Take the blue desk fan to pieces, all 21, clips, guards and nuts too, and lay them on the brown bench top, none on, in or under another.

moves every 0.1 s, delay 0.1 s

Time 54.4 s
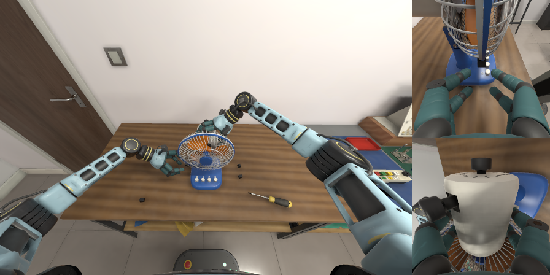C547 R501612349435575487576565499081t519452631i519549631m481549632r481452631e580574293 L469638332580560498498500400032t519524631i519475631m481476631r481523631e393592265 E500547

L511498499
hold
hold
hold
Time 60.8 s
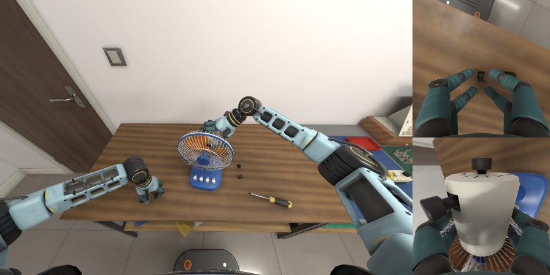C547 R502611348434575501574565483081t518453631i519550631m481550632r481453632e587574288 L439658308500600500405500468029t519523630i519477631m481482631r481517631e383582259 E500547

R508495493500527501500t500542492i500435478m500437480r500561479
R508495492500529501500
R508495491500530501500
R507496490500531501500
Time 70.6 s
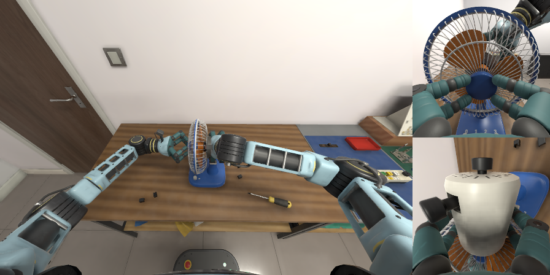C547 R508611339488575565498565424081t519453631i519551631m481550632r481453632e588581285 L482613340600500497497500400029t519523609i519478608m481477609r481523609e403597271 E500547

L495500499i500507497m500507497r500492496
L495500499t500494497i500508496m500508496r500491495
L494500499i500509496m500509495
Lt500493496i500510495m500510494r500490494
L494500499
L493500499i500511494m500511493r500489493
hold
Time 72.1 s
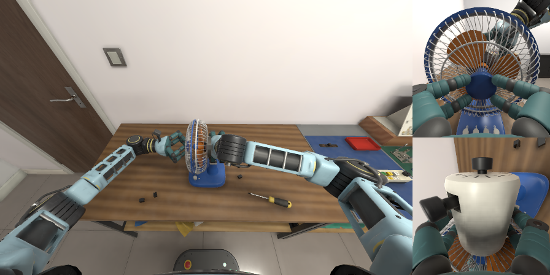C547 R508611339488575565498565424081t519453631i519551631m481550632r481453632e588581285 L480613340600500497497500400028t519522609i519478609m481477609r481523609e402597270 E500547

L496499499
Lt500488492i500518488m500518488r500482488
hold
Lt500487492i500519487m500519487r500481487
Lt500487491i500519486m500520486r500481486
hold
Lt500486490i500520485m500521484r500480485
hold
L498498498i500521484m500522483r500479484
Lt500485490i500522483
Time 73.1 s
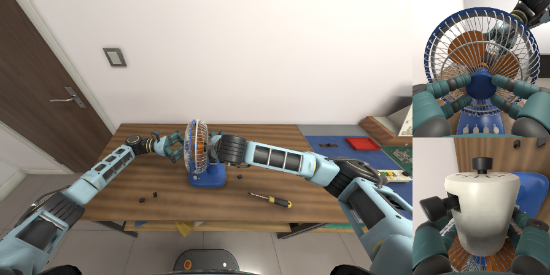C547 R509612339488575565498565424081t519453631i519551631m481550632r481453632e588581285 L479613341600500497497500400028t518522609i519478609m481477609r481523609e402597270 E500547

Lt500485489i500522482m500522482r500478483
hold
Lt500484488i500523481m500523481r500477482
hold
L497499498i500524480m500524480r500476481
L487499499
L475500499501500501500t500483487i500525479m500525478r500475479
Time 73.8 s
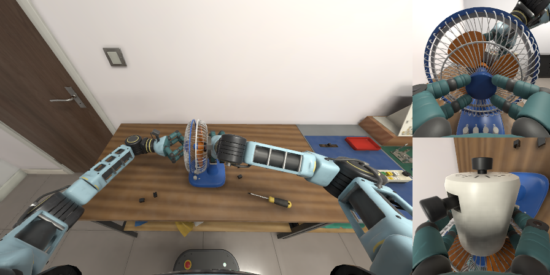C547 R508612339488575565498565424081t519453631i519551631m481550632r481453632e588581285 L478613340600500497497500400028t518522609i519478609m481477609r481523609e402597270 E500547

L461505498507500506500
L453511495514501513500t500482486i500525477m500526477r500475478
L447516493521503520500
L444520492525505524500t500482485i500526476m500526476r500474477
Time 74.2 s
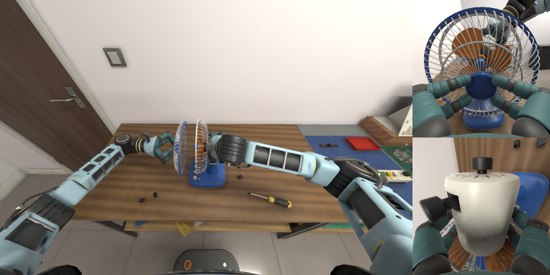C547 R509612339488575565498565424081t519453631i519551631m481550632r481453632e588581285 L466616340600509497496509400028t518522609i519478609m481477609r481523609e398595268 E500547

L442521492526507526500t500481485i500526475m500527475r500474476e476477492
L442522492526508526500e477477492
L442522492526510527500t500481484i500527474m500527474r500473475
L442523491525512527500
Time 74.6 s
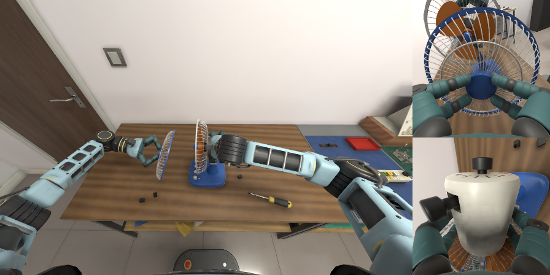C547 R509611339488575565498566424081t519453631i519551631m481550632r481453632e588581285 L447624338592538497482535408028t518522609i519478609m481477609r481523609e390588265 E500547

L442522491524515527500
L443522491522516527500
L443522492521518527500
L443523492520519527500i500527473m500527473r500473474
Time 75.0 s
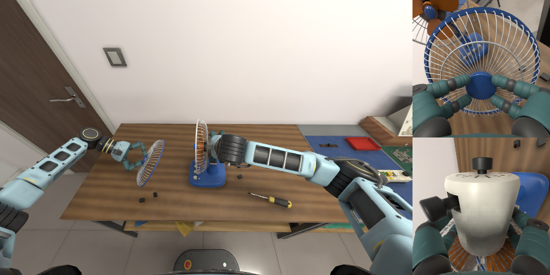C547 R509611339488575565498566424081t519453631i519551631m481550632r481453632e589581285 L428632336576565498455549425028t518522609i519478609m481477609r481523609e384582262 E500547

L443523491518521528500
L443524491516522528500
L443523491515523528500
L443523492513524528500
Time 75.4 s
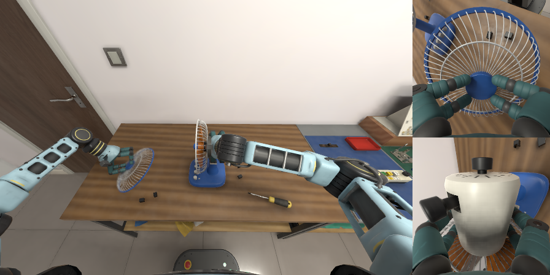C547 R509611339488575565498566424081t519453631i519551631m481550632r481453632e589581285 L409640333552586498425544450028t518522609i519478609m481477609r481523609e381578259 E500547

L444524492511525528500
L444524492509526528500
L446524492507526527500
L449525492505525525500e499497500
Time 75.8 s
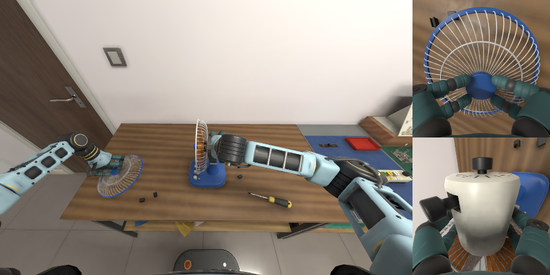C547 R509611339488575565498566424081t519453631i519551631m481550632r481453632e589581285 L389649331522597499405522480028t518522609i519478609m481477609r481523609e379576258 E500547

L461529494503519520500
L475532496501512513500
L488527497501506507500
L495519498
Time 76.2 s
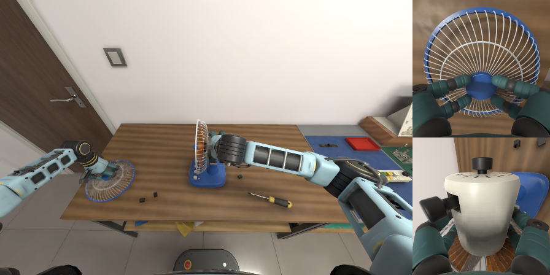C547 R509611339488575565498566424081t519453631i519551631m481550632r481453632e589581285 L377659330502600500400502501028t518522609i519478609m481477609r481523609e380576258 E500547

L499510499
L500504499
hold
hold
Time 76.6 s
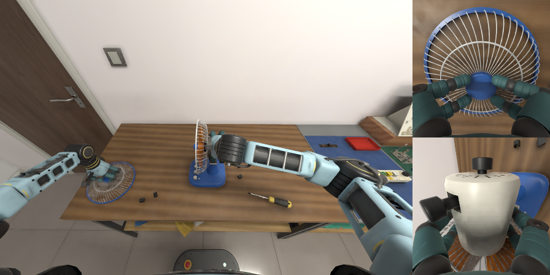C547 R509612339488575565498566424081t519453631i519551631m481550632r481453632e589581285 L376663330500600501400500502028t518522609i519478609m481477609r481523609e381578259 E500547

hold
Rt500541492i499435478m499436480r499561478
L500500499
L501501500
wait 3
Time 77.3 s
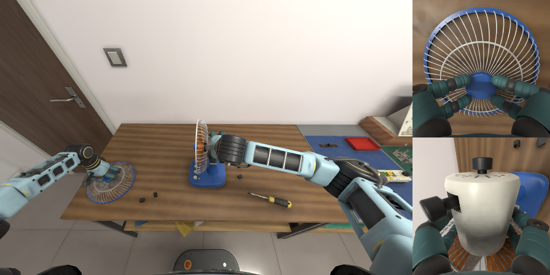C547 R509612339488575565498566424081t519453631i519551631m481550632r481453632e589581285 L376663330501600501400501502028t518522609i519478609m481477609r481523609e381578259 E500547

L500500499t500484488i500523481m500523481r500477482
Lt500494497i500509495m500509495r500491495
L499499499t500501500i500499500m500499500r500501500
L499496499t500503501i500497501m500497501r500503501
L499483499t500504502i500496502m500496502r500504502
L500470498t500515511i500484511m500485511r500515511
L500472498i500486510
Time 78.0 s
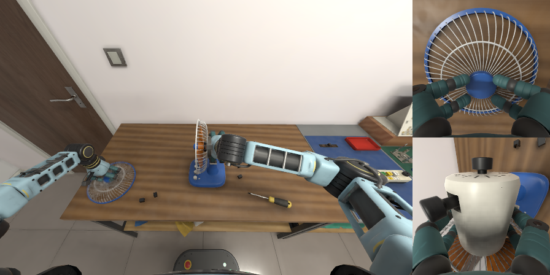C547 R509612339488575565498565424081t519453631i519551631m481550632r481453632e589581285 L376661330500600501400500502032t518525610i519476610m481475610r481525610e380578258 E500547

hold
hold
hold
hold
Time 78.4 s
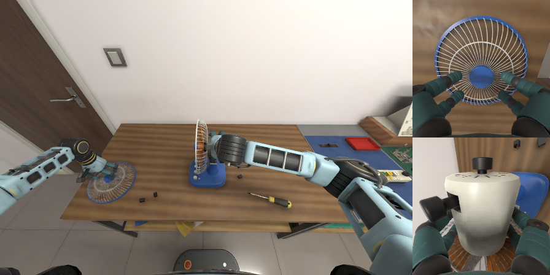C547 R509612339488575565498566424081t519453631i519551631m481550632r481453632e589581285 L376654330500600501400500502059t518538620i519463619m481462620r481538620e378575257 E500547

hold
Lt500504504i500496504m500496504r500504504
Lt500513509i500487509m500487509r500513509
Lt500520511i500480511m500481511r500519511
Lt500520507i500478508m500478507r500522507
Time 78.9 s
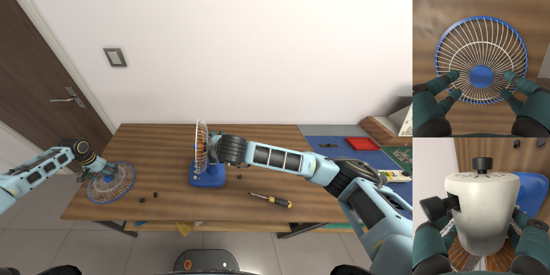C547 R509612339488575565498566424081t519453631i519551631m481550632r481453632e589581285 L376654330500600501400500502076t518547627i519454626m481454626r481546626e378575257 E500547

Lt500512503i500483503m500484503r500516503
L499499499t500508500
Li500496500m500496500r500504500
hold
